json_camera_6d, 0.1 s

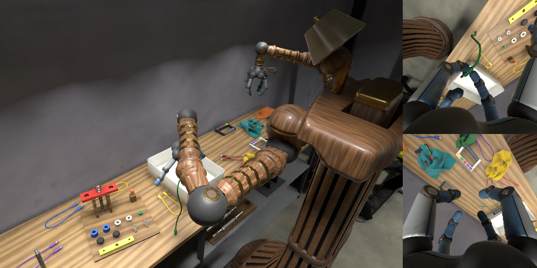R 355 -285 1813, -5 84 54, -72 35 -60, 65, tips 0 -42 179, 42 0 179, 0 42 179, -42 0 179. L -70 174 1210, -5 84 54, -78 31 -55, 162, tips 0 147 155, 15 0 179, 0 -34 132, -12 0 177. Base. Camera 1170, 5 -84 -54
{"right": {"position": [0.355, -0.285, 1.813], "rotation": [0.696, 0.418, -0.584, -0.717, 0.348, -0.605], "gripper": 0.065, "thumb": [0.000, -0.042, 0.179], "index": [0.042, 0.000, 0.179], "middle": [0.000, 0.042, 0.179], "ring": [-0.042, 0.000, 0.179]}, "left": {"position": [-0.070, 0.174, 1.210], "rotation": [0.626, 0.449, -0.637, -0.778, 0.308, -0.547], "gripper": 0.162, "thumb": [0.000, 0.147, 0.155], "index": [0.015, 0.000, 0.179], "middle": [0.000, -0.034, 0.132], "ring": [-0.012, 0.000, 0.177]}, "base": [0.000, 0.000, 0.000]}

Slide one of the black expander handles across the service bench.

{"right": {"position": [0.355, -0.285, 1.813], "rotation": [0.696, 0.418, -0.584, -0.717, 0.348, -0.605], "gripper": 0.066, "thumb": [0.000, -0.043, 0.179], "index": [0.043, 0.000, 0.179], "middle": [0.000, 0.043, 0.179], "ring": [-0.043, 0.000, 0.179]}, "left": {"position": [-0.055, 0.195, 1.246], "rotation": [0.626, 0.454, -0.634, -0.777, 0.303, -0.552], "gripper": 0.162, "thumb": [0.000, 0.148, 0.154], "index": [0.000, 0.000, 0.170], "middle": [0.000, -0.034, 0.132], "ring": [0.003, 0.000, 0.168]}, "base": [0.000, 0.000, 0.000]}
